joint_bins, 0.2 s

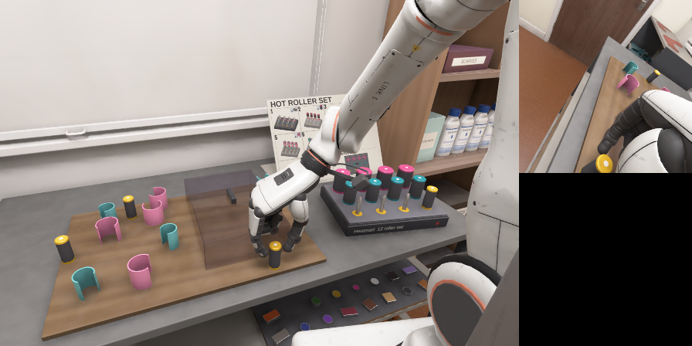R joints -6 8 133 34 60 -142, 401 170 72, 0 0 -100, -8 100 0, 18, tips 21 39 176, 26 95 178, 5 62 106, -14 57 94, -30 56 85. Torso joints 531. Base. Camera -115 283 540, 87 -12 -47, -13 -99 2

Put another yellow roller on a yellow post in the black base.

128 128 128 128 128 128 28 128 131 128 129 127 128 128 128 128 128 128 128 128 128 128 128 128 128 128
